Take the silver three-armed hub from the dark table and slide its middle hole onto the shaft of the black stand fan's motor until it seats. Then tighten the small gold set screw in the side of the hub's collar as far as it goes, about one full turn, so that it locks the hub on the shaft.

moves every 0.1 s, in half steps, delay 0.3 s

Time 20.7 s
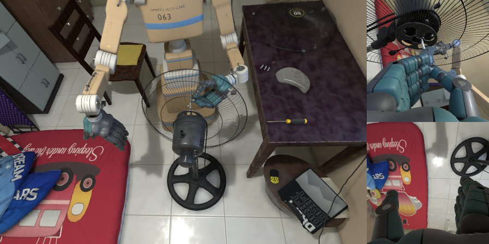C559 R383723364484599494599515492156t500404681i543593684m514593684r486593684l457593684e387677449 L500713412413506450477407529004t500522679i543492683m514492683r486492683l457492683e552720528

Lt500499502i500500501m500500501r500500501l500500501
hold
Lt500497501
Lt500496501
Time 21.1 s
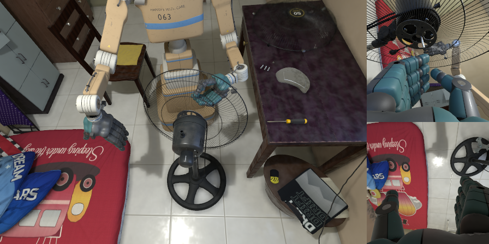C559 R383723364484599494599515492156t500404681i543593684m514593684r486593684l457593684e387677449 L500713413414506450477407529003t500522679i543493683m514493683r486493683l457493683e552720529

Lt500495500
Lt500494500
Lt500494500
Lt500494500
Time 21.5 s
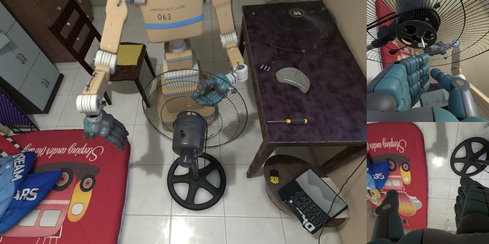C559 R383723364484599494599515492156t500404681i543593684m514593684r486593684l457593684e387677449 L500713413414505450477407529001t500520681i543493684m514493684r486493684l457493684e552720529

Lt500497499i500501499m500501499r500501499l500501499
Lt500488494i500505497m500505497r500505497l500505497
Lt500481490i500508496m500508496r500508496l500508496
Lt500476486i500510495m500510495r500510495l500510495
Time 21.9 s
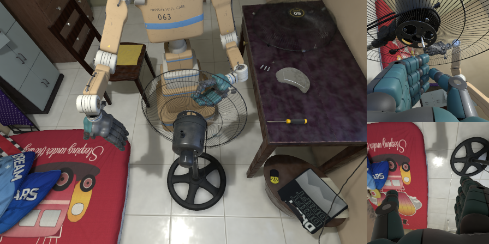C559 R383723364484599494599515492156t500404681i543593684m514593684r486593684l457593684e387677449 L500713413414506450477407529000t500514681i543493684m514493684r486493684l457493684e552720529

Lt500483491i500507497m500507497r500507497l500507497
Lt500489494i500504498m500504498r500504498l500504498
Lt500495497i500502499m500501499r500501499l500502499
Lt500500499i500500501m500499500r500499500l500500501
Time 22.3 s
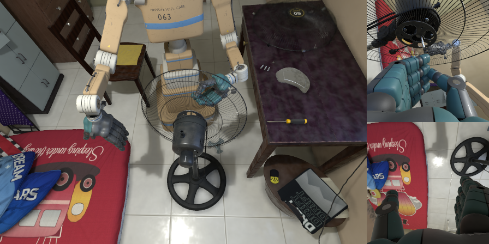C559 R383723364484599494599515492156t500404681i543593684m514593684r486593684l457593684e387677449 L500713413414506450477407529000t500509678i543495682m514495682r486495682l457495682e552720529

Lt500503501i500499501m500497501r500497501l500499501
L497500497503496503500t500506501i500495501m500494501r500494501l500495501
L491502492506492506500t500512502i500488501m500488501r500488501l500488501
L482506483510484511500t500515501i500484500m500483500r500483500l500484500
L473510476514478516500t500513501i500487500m500485500r500485500l500487500
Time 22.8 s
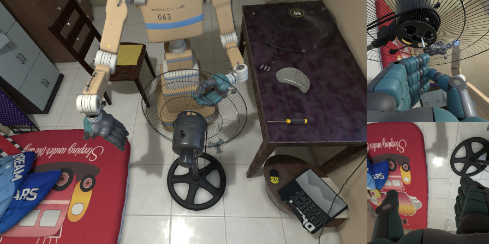C559 R383723364484599494599516492156t500404681i543593684m514593684r486593684l457593684e387677449 L500713412414505450478407528000t500512679i543494683m514494683r486494683l457494683e551720529

L468514473515474520500i500492500m500491500r500491500l500492500
L468514473517474519500
L469514472517474519500t500502500
L471512470517474519500m500499500r500499500
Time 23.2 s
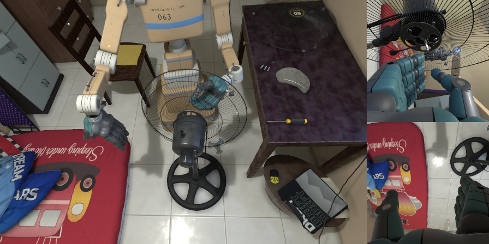C559 R383723364484599494599516492156t500404681i543593684m514593684r486593684l457593684e387677449 L495715407420502440484403518022t500525680i543477683m514477683r486477683l457477683e539723531

L477510470513480514500m500501500r500501500
L483504470510488509500m500501500r500501500
L492500469506494504500m500501500r500501500
L496498470m500499500r500499500
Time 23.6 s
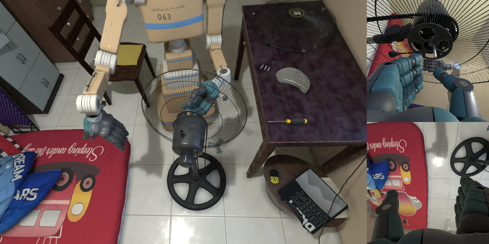C559 R383723364484599494599515492156t500404681i543593684m514593684r486593684l457593684e387677449 L489718400433500426497400503027t500528680i543475684m514475684r486475684l457475684e523723533

L501496472m500499500r500499500
L507496478m500499500r500499500
L516496486m500500499r500500499
L521496495500500500500m500501500r500501500
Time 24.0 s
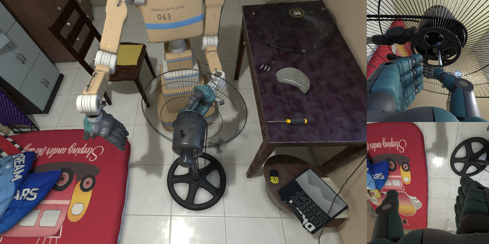C559 R383723364484599494599515492156t500404681i543593684m514593684r486593684l457593684e387677449 L487719393436500423500400500026t500528680i543476684m514476684r486476684l457476684e522722527

L527496497500502500500t500499500m500501500r500501500
L528498497501504502500m500500501r500500501
R503496503 L530498494501506502500m500499500r500499500
L530498494m500499500r500499500
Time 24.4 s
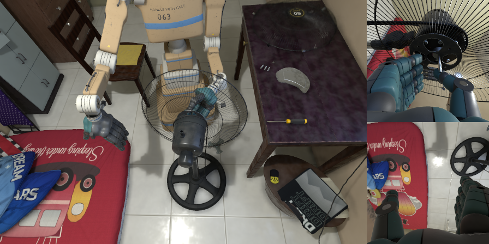C559 R383723364484599494599515492156t500404681i543593684m514593684r486593684l457593684e387677449 L489719391435500424499400500027t500528680i543476683m514476683r486476683l457476683e527722525

L530498494501504502500m500500499r500500499
R501496502 L528498495501506502500m500501500r500501500
L528498495501506502500t500498500m500501500r500501500
L528498495503504501500m500500501r500500501
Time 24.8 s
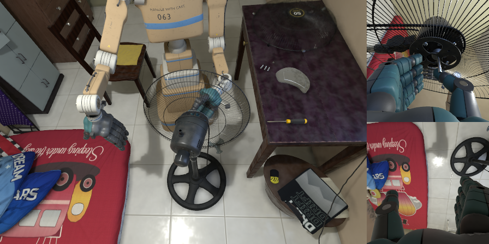C559 R383723364484599494599515493156t500404681i543593684m514593684r486593684l457593684e387677449 L494719390433500426499400501027t500528680i543476684m514476684r486476684l457476684e534722522

L523498494503504501500m500499500r500499500
L516498497m500499500r500499500
L507498502t500497500m500500499r500500499
L499498509m500500499r500500499
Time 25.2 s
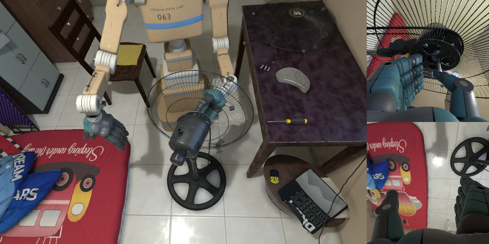C559 R383723364484599494599515492156t500404681i543593684m514593684r486593684l457593684e387677449 L498719388430500429500400500027t500528681i543476684m514476684r486476684l457476684e540720519

L498500518t500497499m500501500r500501500
L499500528500498500500m500500501r500500501
L507496538t500500499m500500501r500500501
L515494544t500501500m500499500r500499500
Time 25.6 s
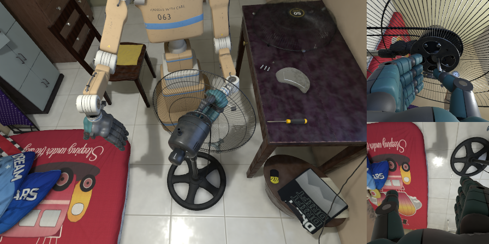C559 R383723364484599494599515493156t500404681i543593684m514593684r486593684l457593684e387677449 L499719389429500429500400500026t500527681i543476683m514476683r486476683l457476683e540721520

L517496538m500500499r500500499
L513498525m500500499r500500499
R503496501 L506498513m500500499r500500499
Lt500501500m500500501r500500501
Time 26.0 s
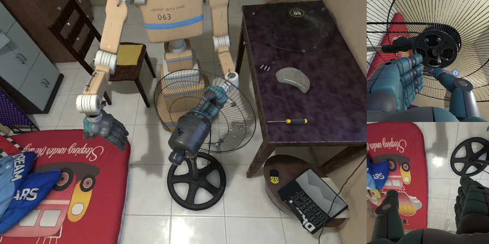C559 R383723364484599494599515492156t500404681i543593684m514593684r486593684l457593684e387678449 L501719396430501428499400499025t500526680i543476684m514476684r486476684l457476684e540722528

Lm500500501r500500501
hold
Lt500503500i500498500m500498500r500498500l500498500
L504506505501498502500
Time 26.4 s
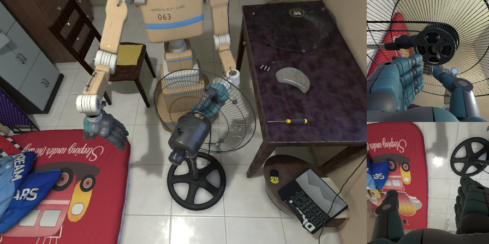C559 R383723364484599494599515492156t500404681i543593684m514593684r486593684l457593684e387677449 L502719399430501429499400500025t500527680i543476684m514476684r486476684l457476683e541722530

L508516506501496502500t500502500
L515536507501492502500
L520552508501488504500
L526574514504484505500
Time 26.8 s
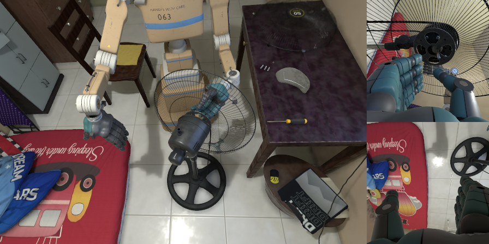C559 R383723364484599494599515492156t500404681i543593684m514593684r486593684l457593684e387677449 L502720399430500428500400500028t500528680i543474684m514474684r486474684l457474684e541722530

L531588517504480505500
L534598520506476506500
L534600520506474506500
L534602520508474504500
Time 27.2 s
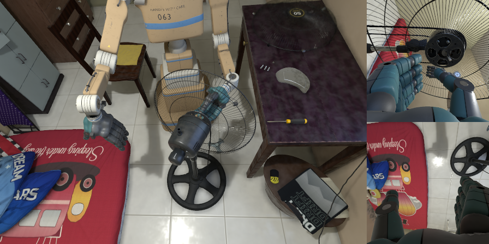C559 R383723364484599494599515492156t500404681i543593684m514593684r486593684l457593684e387677449 L507734400438500422503400498030t500529680i543474684m514474684r486474684l457474684e538723536

L534602518510472503500
L534602520512470504500
L533600523512470504500
L533596523516470503500
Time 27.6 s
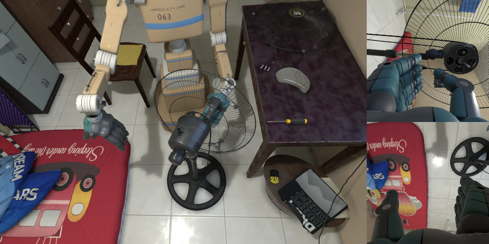C559 R383723364484599494599515492156t500404681i543593684m514593684r486593684l457593684e387677449 L515756404454501411508400494030t500529680i543474684m514474684r486474684l457474684e534724539

L532594521520468502500
L532588521523470500500
L531582521525472500500
L526570521527474499500
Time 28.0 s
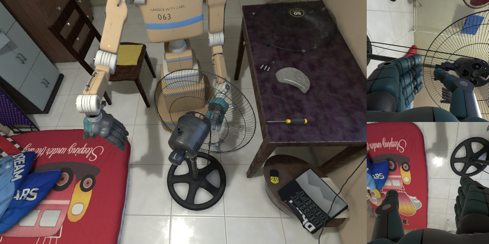C559 R383723364484599494599515492156t500404681i543593684m514593684r486593684l457593684e387677449 L523778408474509404513402487030t500529680i543474684m514474684r486474684l457474684e531724539

L523564518531476498500
L518554517535478498500
L518546517535482498500
L519536519535484498500
